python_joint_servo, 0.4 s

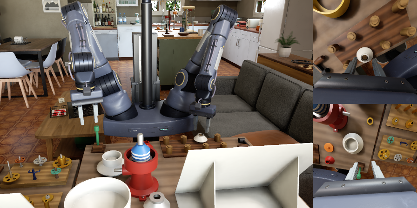R joints 0 6 0 115 -23 62 -4, 362 -260 203, 0 0 -100, 27 -96 0, 40. L joints 22 10 21 147 -49 33 5, 239 227 76, 0 0 -100, -59 -80 0, 45. Torso joints 468. Base. Camera 1280 -121 614, -93 12 -36, 13 99 0
right.servo_j([-0.002, 0.098, 0.006, 2.006, -0.399, 1.079, -0.066])
right.gripper.move(0.040)
left.servo_j([0.389, 0.176, 0.361, 2.569, -0.849, 0.568, 0.092])
left.gripper.move(0.045)
torso.move(0.468)
base.move(0.000, 0.000, 0.000)

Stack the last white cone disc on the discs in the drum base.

left.servo_j([0.405, 0.283, 0.344, 2.580, -1.060, 0.518, 0.283])
